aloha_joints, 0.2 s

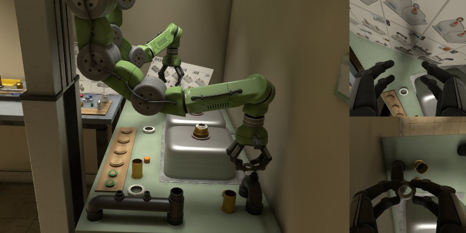R joints 6 4 40 60 133 130 -52, 544 -245 137, 1 -1 -100, -100 1 -1, 17, tips 18 -21 131, 18 12 132, -18 16 130, -18 -23 131. L joints 53 -23 67 67 123 144 -129, 310 496 186, 0 0 -100, 94 -33 0, 58, tips 18 37 146, 18 -37 146, -18 -37 146, -18 37 146. Torso joints 726. Base. Camera 280 -1053 637, 4 92 -38, 100 -2 5
[0.917, -0.399, 1.166, 1.172, 2.146, 2.518, -2.252, 0.46, 0.018, 0.037, 0.146, 0.018, -0.037, 0.146, -0.018, -0.037, 0.146, -0.018, 0.037, 0.146, 0.101, 0.077, 0.700, 1.039, 2.321, 2.263, -0.912, 0.14, 0.018, -0.021, 0.131, 0.018, 0.012, 0.132, -0.018, 0.016, 0.130, -0.018, -0.023, 0.131, 0.726, 0.000, 0.000, 0.000]

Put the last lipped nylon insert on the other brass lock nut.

[0.918, -0.399, 1.166, 1.172, 2.147, 2.518, -2.253, 0.46, 0.019, 0.037, 0.146, 0.018, -0.037, 0.146, -0.018, -0.038, 0.146, -0.018, 0.037, 0.146, -0.028, -0.002, 0.786, 1.092, 2.239, 2.390, -0.869, 0.02, 0.019, -0.016, 0.129, 0.018, 0.004, 0.128, -0.018, 0.013, 0.129, -0.018, -0.017, 0.128, 0.726, 0.000, 0.000, 0.000]
